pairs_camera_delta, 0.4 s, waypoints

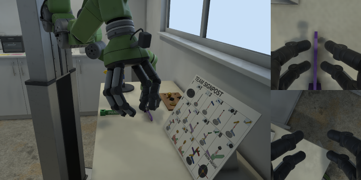R 3 36 455, 21 98 2, -83 19 -53, 33, tips 19 -25 147, 18 25 147, -18 24 147, -18 -25 146. L 79 93 1121, 5 100 6, -98 6 -17, 19, tips 18 20 146, 18 -15 146, -18 -15 146, -18 15 146. Base. Camera 538, 0 -94 -34

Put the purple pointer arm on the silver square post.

R: position x=+0 y=+0 z=+0 rotation rx=-0.1 ry=-0.1 rz=+0.0 grip=+1 thumb thumb_x=+0 thumb_y=+0 thumb_z=+0 index index_x=+0 index_y=+0 index_z=+0 middle middle_x=+0 middle_y=+0 middle_z=+0 ring ring_x=+0 ring_y=+0 ring_z=+0 | L: position x=-1 y=+43 z=+15 rotation rx=-0.4 ry=+0.1 rz=-0.2 grip=+1 thumb thumb_x=+0 thumb_y=-2 thumb_z=+0 index index_x=+0 index_y=-3 index_z=+1 middle middle_x=+0 middle_y=-3 middle_z=+1 ring ring_x=+0 ring_y=+3 ring_z=+1 | base forward=+0 left=+0 turn_left=+0.0
